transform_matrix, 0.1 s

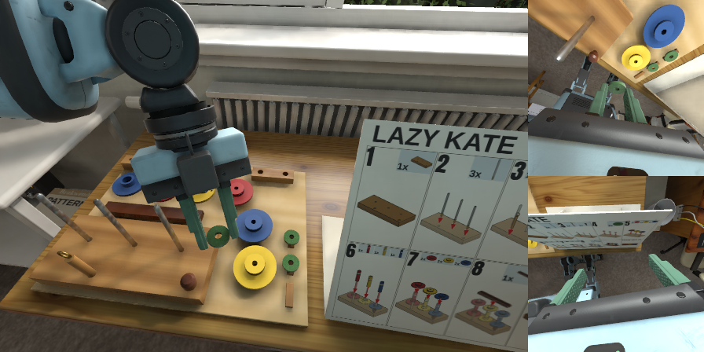R 320 -418 342, 0 0 -100, 0 -100 0, 110. L 390 49 152, -39 -15 -91, 33 -94 1, 29. Base. Head -3 46. Camera 242 -4 408, 69 -3 -72, -5 -100 0
right matrix: 1.000 0.000 0.000 0.320 0.000 -1.000 0.001 -0.418 0.000 -0.001 -1.000 0.342; gripper: 0.110
left matrix: 0.858 0.331 -0.392 0.390 0.296 -0.944 -0.149 0.049 -0.419 0.012 -0.908 0.152; gripper: 0.029
base: 0.000 0.000 0.000
head: -0.049 0.807

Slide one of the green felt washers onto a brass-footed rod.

right matrix: 1.000 0.000 0.001 0.320 0.000 -1.000 0.000 -0.418 0.001 0.000 -1.000 0.342
left matrix: 0.874 0.265 -0.408 0.407 0.239 -0.964 -0.113 0.089 -0.424 0.001 -0.906 0.180; gripper: 0.024
